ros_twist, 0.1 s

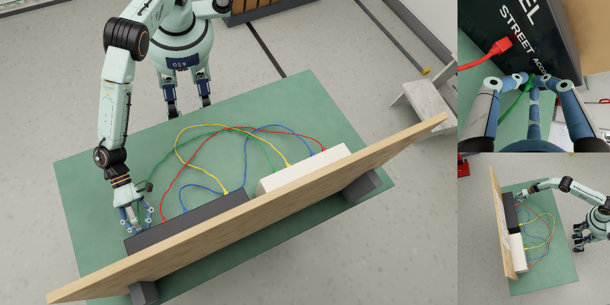R 766 -239 87, 89 19 -41, 37 -83 42, 14, tips 0 -19 146, 6 3 144, -16 11 146. Base. Camera 972 -43 1018, -40 13 -91, 22 97 4

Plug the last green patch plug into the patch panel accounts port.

twist: {linear: {x: -0.028, y: -0.009, z: 0.035}, angular: {x: 0.00, y: 0.00, z: 0.00}}
gripper: {position: 0.020}
thumb: {thumb_x: 0.000, thumb_y: 0.000, thumb_z: 0.000}
index: {index_x: 0.011, index_y: 0.006, index_z: 0.006}
middle: {middle_x: 0.000, middle_y: 0.000, middle_z: 0.000}
cmd_vel: {linear: {x: 0.000, y: 0.000}, angular: {z: 0.00}}
